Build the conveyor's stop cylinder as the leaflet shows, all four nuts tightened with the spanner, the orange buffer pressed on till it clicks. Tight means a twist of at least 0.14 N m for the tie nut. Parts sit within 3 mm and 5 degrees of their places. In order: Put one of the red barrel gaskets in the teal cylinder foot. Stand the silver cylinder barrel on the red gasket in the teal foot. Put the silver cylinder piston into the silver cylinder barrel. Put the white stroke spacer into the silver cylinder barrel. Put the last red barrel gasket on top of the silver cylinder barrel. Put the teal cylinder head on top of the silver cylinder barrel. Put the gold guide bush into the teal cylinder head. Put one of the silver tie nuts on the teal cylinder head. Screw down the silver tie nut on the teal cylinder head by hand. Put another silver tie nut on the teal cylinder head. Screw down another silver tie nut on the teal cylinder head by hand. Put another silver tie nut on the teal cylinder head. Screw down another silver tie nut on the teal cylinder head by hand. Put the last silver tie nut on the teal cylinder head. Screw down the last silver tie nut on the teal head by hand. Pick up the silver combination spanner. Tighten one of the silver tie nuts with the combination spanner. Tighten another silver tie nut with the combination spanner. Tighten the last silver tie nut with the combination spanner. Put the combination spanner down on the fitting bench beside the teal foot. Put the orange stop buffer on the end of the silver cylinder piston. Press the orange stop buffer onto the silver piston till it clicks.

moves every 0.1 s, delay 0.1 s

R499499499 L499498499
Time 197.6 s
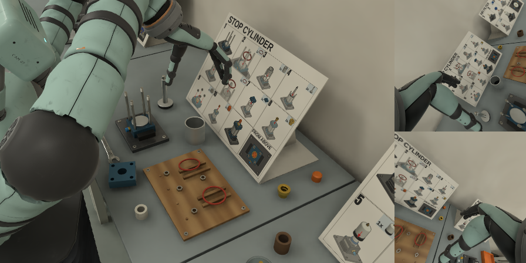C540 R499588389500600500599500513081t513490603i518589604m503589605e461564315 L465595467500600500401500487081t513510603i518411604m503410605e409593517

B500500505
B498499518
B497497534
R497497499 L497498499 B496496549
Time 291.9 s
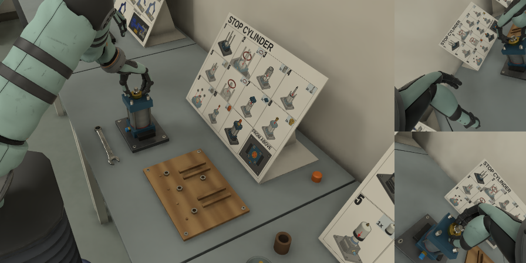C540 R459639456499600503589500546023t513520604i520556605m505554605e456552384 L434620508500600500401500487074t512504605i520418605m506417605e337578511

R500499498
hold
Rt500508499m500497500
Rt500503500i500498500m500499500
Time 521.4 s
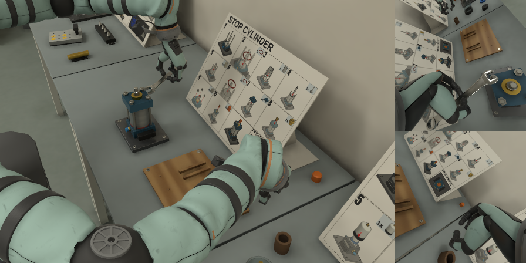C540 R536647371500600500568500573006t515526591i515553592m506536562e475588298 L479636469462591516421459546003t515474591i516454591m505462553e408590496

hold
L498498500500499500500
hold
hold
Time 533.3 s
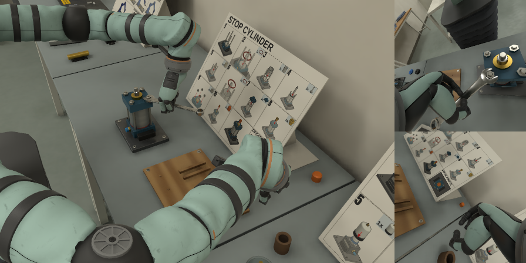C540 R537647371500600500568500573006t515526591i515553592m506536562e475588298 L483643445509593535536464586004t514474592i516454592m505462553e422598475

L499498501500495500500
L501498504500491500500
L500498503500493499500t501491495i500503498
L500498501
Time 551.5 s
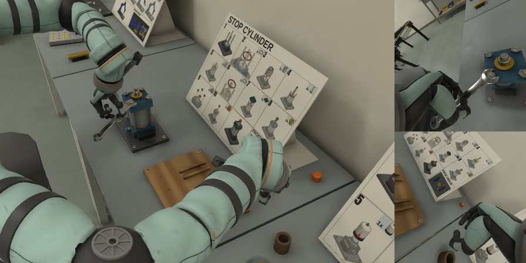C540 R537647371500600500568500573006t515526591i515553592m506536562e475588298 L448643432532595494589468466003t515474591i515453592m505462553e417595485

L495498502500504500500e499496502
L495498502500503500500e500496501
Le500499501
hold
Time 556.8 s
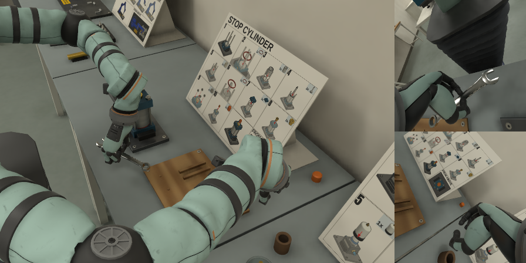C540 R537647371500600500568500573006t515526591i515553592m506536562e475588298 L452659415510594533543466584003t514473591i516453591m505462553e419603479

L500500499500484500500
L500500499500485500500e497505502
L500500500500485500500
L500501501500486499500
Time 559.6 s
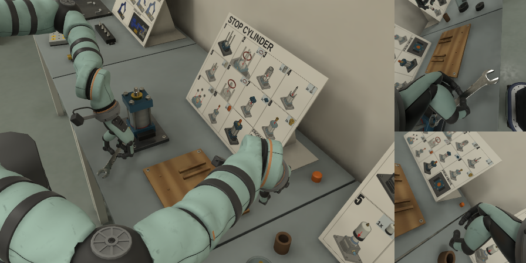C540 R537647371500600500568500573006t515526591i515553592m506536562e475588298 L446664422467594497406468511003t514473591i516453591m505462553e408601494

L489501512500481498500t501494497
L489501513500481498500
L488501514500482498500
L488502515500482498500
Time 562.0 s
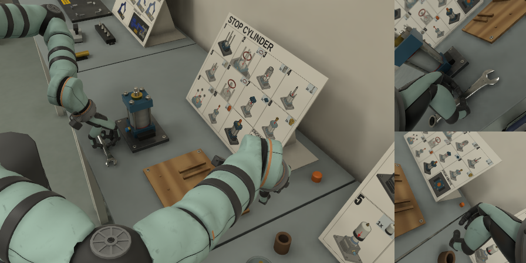C540 R536647371500600500568500573006t515526591i515553592m506536562e475588298 L435673439487597482416479451003t515473591i516453591m505462553e393608503

L499497500t500498499i500501499
Lt500501500i500499500
L499497500t500501500
L498492499t500502500i500498500
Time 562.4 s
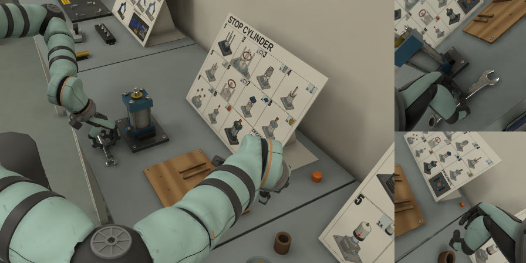C540 R537647371500600500568500573006t515526591i515553592m506536562e475588298 L435672439487597482416479451004t514474591i516452591m505462553e393607503

L497486501t500503500i500497500
L495481508500501501500t500507501i499491500m500501504
L491477516501501503500t500504500m500501506
L487479528502501504500i499494500m500501507
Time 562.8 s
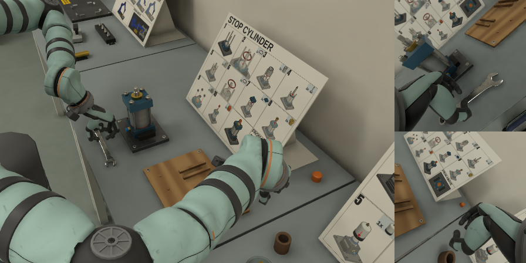C540 R537647371500600500568500573006t515526591i515553592m506536562e475588298 L433664444484597483416478451013t514479591i515444591m505464557e391601506

L485482539502501505500m500500505
L485482544502501504500m500500504
L488481545502502503500
L495479545503501501500
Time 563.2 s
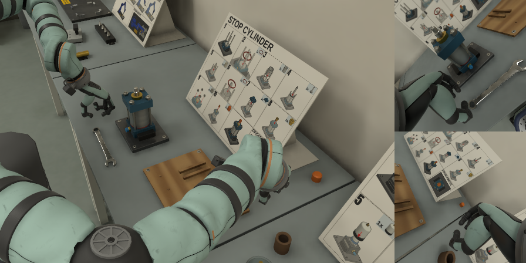C540 R536646371500600500568500573006t515526591i515553592m506536562e475588298 L428658461479597486416475452013t514479591i514443591m505464562e374588514

L502476545504500498500
L506475546504500495500
L507474546503500494500
L506470544503500494500
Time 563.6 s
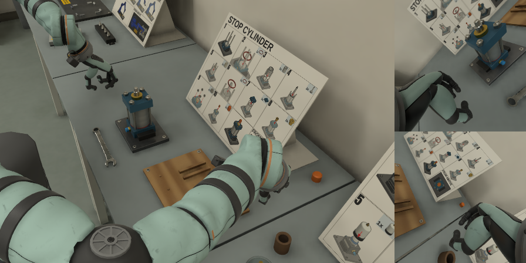C540 R536647371500600500568500573006t515526591i515553592m506536562e475588298 L431645484486599491414483451013t514479591i514443591m505464562e358577516

L505467541504500494500
L503463537504499494500
L502460534504499494500
L501460530504500494500
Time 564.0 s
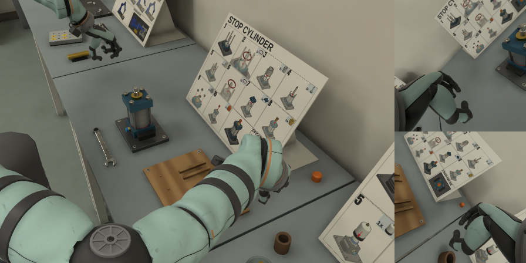C540 R536646371500600500568500573006t515526591i515553592m506536562e475588298 L433629501495600497413494450013t514479591i514443591m505464562e346569515

L500464526503499495500
L500474519503499496500
L500484511502500497500
L500491505
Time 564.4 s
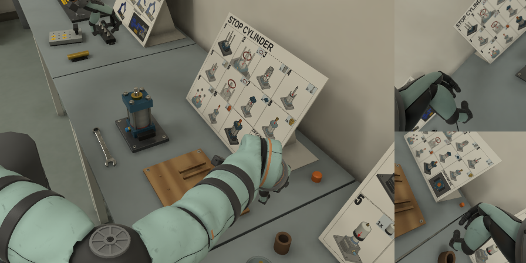C540 R536646371500600500568500573006t515526591i515553592m506536562e475588298 L433620508500600500414500450013t514479591i514443591m505464562e340565513

L499497501
hold
hold
hold
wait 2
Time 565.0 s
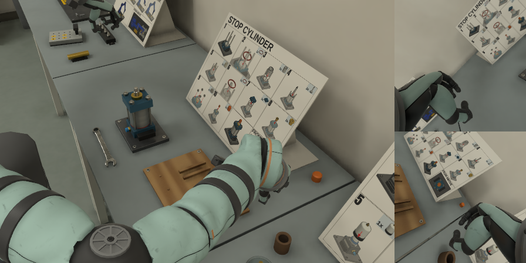C540 R536646371500600500568500573006t515526591i515553592m506536562e475588298 L433619509501600500414500450013t514479591i514443591m505464562e340564512

L500499498
hold
hold
L499498500
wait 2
R499497500 L499498499
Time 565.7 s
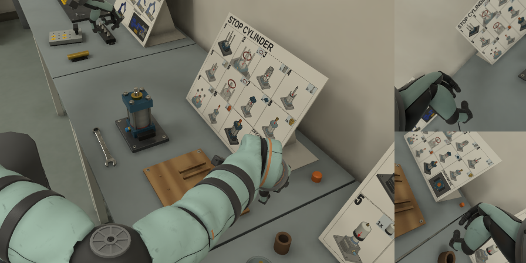C540 R536646371500600500568500573006t515526591i515553592m506536562e475588298 L433619508501600500414500450013t514479591i514443591m505464562e340564513

Re502503500 L499497499e501503500
Re502506498 Le500507499
R499498499e502508498 L499498500e500511500
Re502508498 Le499512500
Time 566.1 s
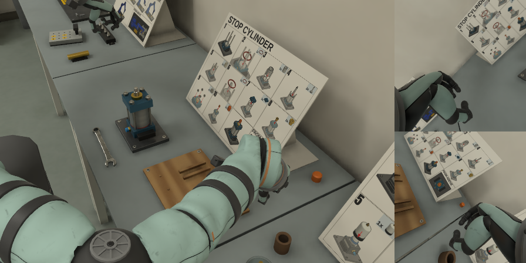C540 R537646371500600500568500573006t515526591i515553592m506536562e476590297 L434619508500600500414500450013t514479591i514443591m505464562e340567512

Re503509498 Le500513500
Re503511498 Le501517500
Re503511498 Le501518500
Re503512498 Le502519500
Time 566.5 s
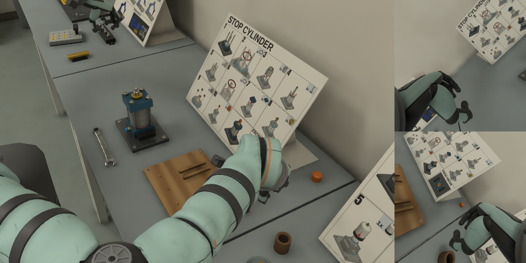C540 R536646371500600500568500573006t515526591i515553592m506536562e477594295 L433619508500600500414500450013t514479591i514443591m505464562e339574512

Re503512499 Le502520501
Re503512499 Le503520501
Re503513500 Le504519502
Re503512500 Le505518502
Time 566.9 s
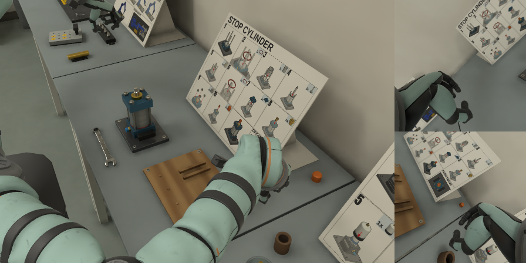C540 R536646371500600500568500573006t515526591i515553592m506536562e477599294 L433619508501600500414501450013t514479591i514443591m505464562e340582512

R499499500e503511501 L499499499e505516502
Re503510501 Le505513502
R499499500e503508501 L499500500e505510502
R499500499e502506502 Le505507502
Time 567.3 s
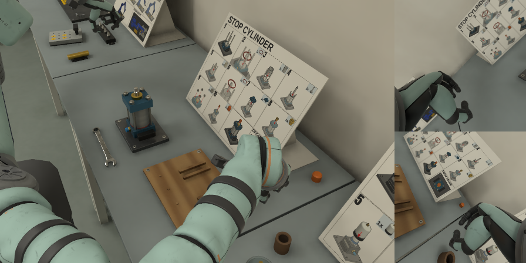C540 R536646371500600500568500573006t515526591i515553592m506536562e478603294 L433619508501600500414501450013t514479591i514443591m505464562e340588512

hold
hold
hold
hold
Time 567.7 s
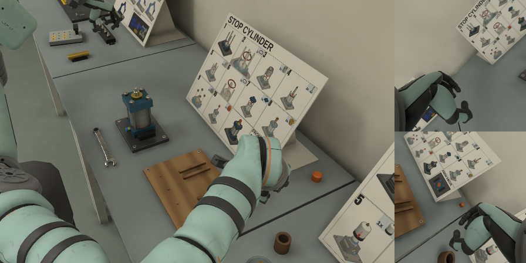C540 R536646371500600500568500573006t515526591i515553592m506536562e478603294 L433619508500600500414500450013t514479591i514443591m505464562e341589512

hold
Rt500499500i500501501
Rt500495505i499508508m499501508
Rt499484513i500521514m498507525
Rt500474514i502530511m499530539
Rt499472508i503527504m500546534
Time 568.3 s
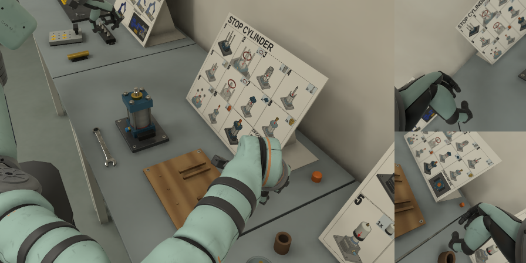C540 R536646371500600500568500573034t515512602i514573605m504542587e478604294 L433619508500600500414500450013t514479591i514443591m505464562e341589512

Rt499479501i505515499m500544518
Rt498489499i504506499m502529504
Rt499494499m501514500
Rt499497499
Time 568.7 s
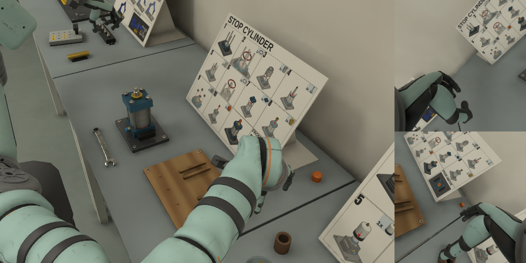C540 R536646371500600500568500573081t513492604i519589604m505586606e478604294 L433619508500600500414500450013t514479591i514443591m505464562e341589512

hold
R501499501t500509501i500496501m500494500
R504500505t500514501i500490501m500488500
R510502510500501500500t500515501i500487501
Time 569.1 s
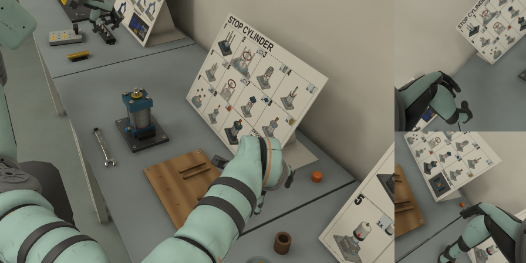C540 R537647372500600500568500573080t513494604i519586605m505586606e479604295 L433619508501600500414500450013t514479591i514443591m505464562e341589512

R518505518t500512500i501489500m500489500
R525507524500502500500t500511500i501490500m500489500
R530509529500503499500t500507500i500490500m500489500
R532510531i500499500m500499500
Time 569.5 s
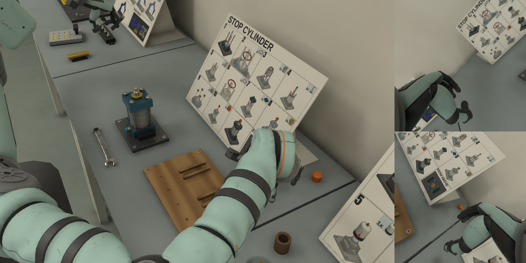C540 R548650382499600500570501572047t513511605i520570606m505570606e488611307 L433619508500600500414500450013t514479591i514443591m505464562e341589512

R532510532500502499500t500508499i500499499m500499499
R532511532500503499500t500501500i500497500m500497500
R532512531500503499500t500501500i500497500m500496500
R531512529500502498500t500498500m500499500
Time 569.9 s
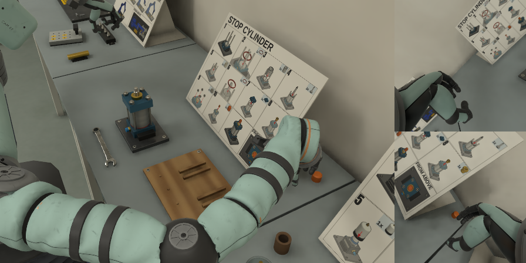C540 R563656397498600500572501569040t513514604i520567605m505567605e495617328 L433619508500600500414500450013t514479591i514443591m505464562e341589512

R527512526500502498500i500498500m500498500
R521510521500502498500t500499500 L499498499
R514506514
R507502507500501498500
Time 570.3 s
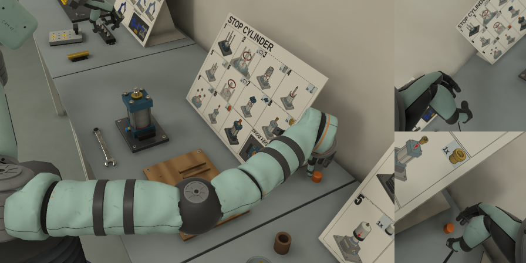C540 R573661406499600500573501568040t513513604i520566605m505566605e496619349 L433619509500600500414500450013t514479591i514443591m505464562e340589512

R502500502
hold
hold
hold
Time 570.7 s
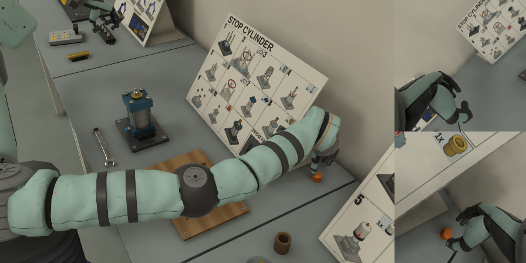C540 R574661407500600500574500567040t513513604i520565605m505565605e496619351 L433619508500600500414500450013t514479591i514443591m505464562e340589512

hold
hold
R497498498
R496498498
R497498499
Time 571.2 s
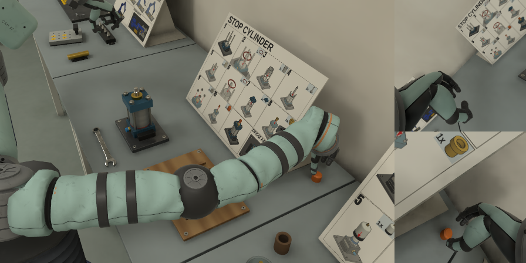C540 R574661407500600500574500567040t513513604i520565605m505565605e496619350 L433619508500600500414500450013t514479591i514443591m505464562e340589512

R498498499
hold
hold
R498502498
R498506499
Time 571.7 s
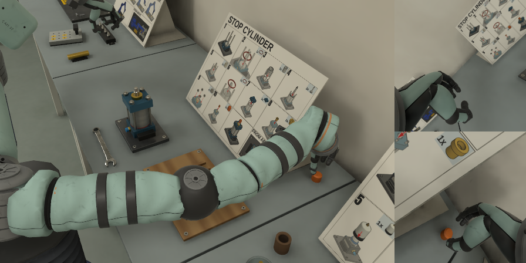C540 R574662407500600500574500567040t513513604i520565605m505565605e496620350 L433619508501600500414500450013t514479591i514443591m505464562e340589512

R499511499
R499514499
R498512499
R498508499
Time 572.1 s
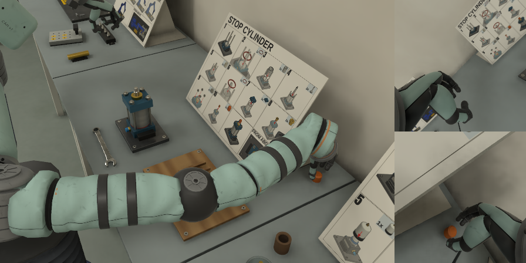C540 R574667407500600500574500567040t513513604i520565605m505565605e496622351 L433619508500600500414500450013t514479591i514443591m505464562e340589512

R498504499
hold
hold
Rt500502500i500497500m500497500
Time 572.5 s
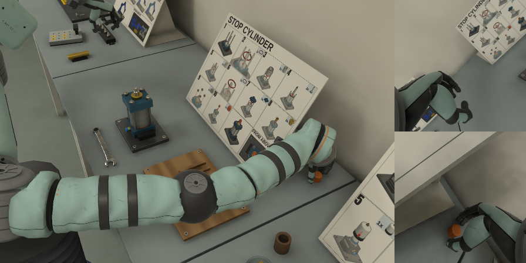C540 R574669407500600500574500567040t513513604i520565605m505565605e496623351 L433619508501600500414500450013t514479591i514443591m505464562e340589512

Rt500505500i500495500m500495500
Ri500495500m500495500
Rt500504500i500494500m500495500
Rt500504500i500494500m500495500
Rt500504500i500494500m500495500
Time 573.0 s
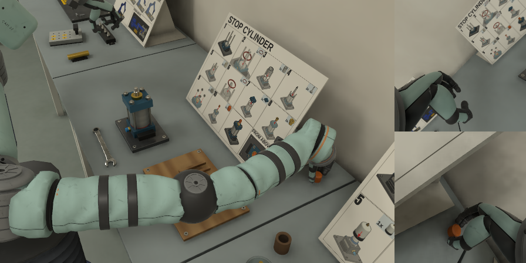C540 R574669407500600500574500567027t513518604i520558606m505558605e496623351 L433619508500600500414500450013t514479591i514443591m505464562e340589512

Rt500504500i500494500m500495500
Rt500504500i500494500m500495500
Rt500504500i500494500m500495500
Rt500499500i500499500m500494500
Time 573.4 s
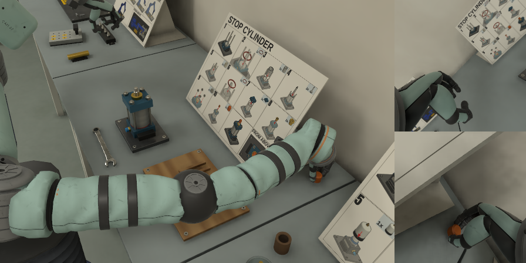C540 R574669407500600500574500567019t513521605i520553606m505553606e496623351 L433619508501600500414500450013t514479591i514443591m505464562e340589512

Rt500503499i499497499m500499499
Rt501508498i499496498m500498498
Rm500500498
Rm500498499
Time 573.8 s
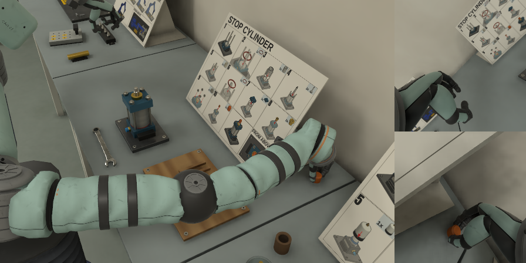C540 R574669407500600500574500567018t513521604i520552605m505552605e496623351 L433619508500600500414500450013t514479591i514443591m505464562e340589512

hold
Rt500507499
hold
Ri499495499m500497499
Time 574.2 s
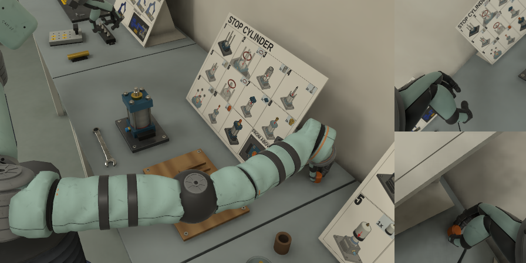C540 R574669407500600500574500567018t513521604i520552605m505553605e496623351 L433619508501600500414500450013t514479591i514443591m505464562e340589512

R498493498t501508498
R497486498
R490479495501503500500
R481475490501505501500e503488467
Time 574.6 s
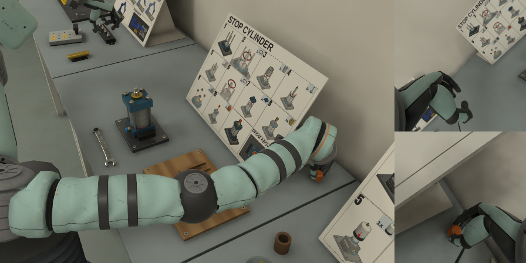C540 R574665407500600500574500567018t513522604i520552606m505553605e496621347 L433619508500600500414500450013t514479591i514443591m505464562e340589512

R476472487500506501500t501509498i499494498
R475471486500507500500m500496498
R475471486500507500500
R475470487500507501500m500496499
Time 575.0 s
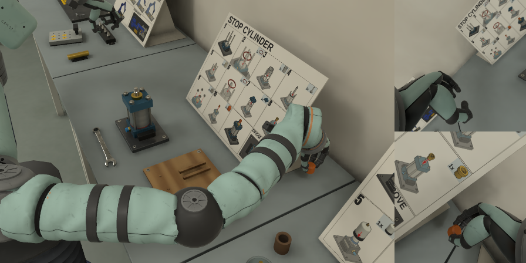C540 R562652401501600500582499558017t513522604i520552605m505552605e496614330 L433619508501600500414500450013t514479591i514443591m505464562e340589512

R475470488500507502500
R474470489500507501500
R471472494500506501500
R468475500500505501500
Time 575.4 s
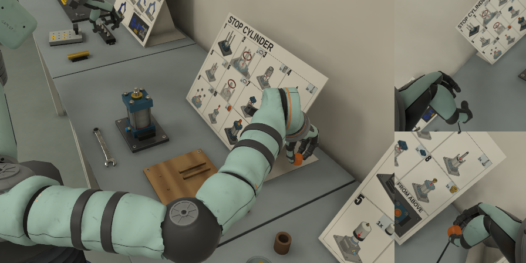C540 R553641397501600500587499550017t513522604i520551605m505552605e493606321 L433619508500600500414500450013t514479591i514443591m505464562e340589512

R466481507499504501500
R466486513
R466489518
R466492520
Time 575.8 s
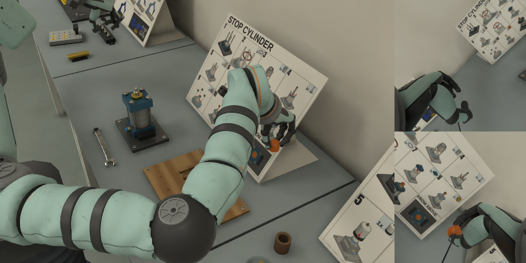C540 R536634403500600500589500546017t513522604i520551605m505552605e492601321 L433619508500600500414500450013t514479591i514443591m505464562e341589512

R466493520
R466492520
R466492520
R467493519
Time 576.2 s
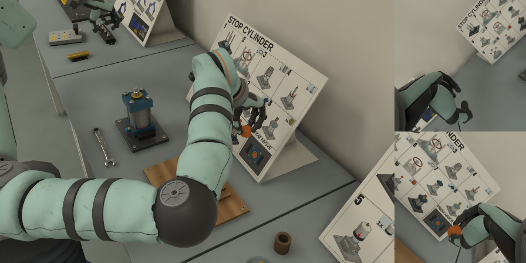C540 R523631411500600500589500546017t513522604i520551605m505552605e493598327 L433619508500600500414500450013t514479591i514443591m505464562e341589512

R467493520
R467493520
R467493520
R466493519
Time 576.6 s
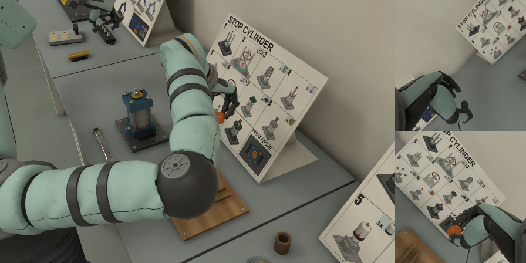C540 R507629421500600499589500546017t513522604i520551605m505552605e493593336 L433619508500600500414500450013t514479591i514443591m505464562e341589512

R466492519
R467492519
R467493519
R467493520
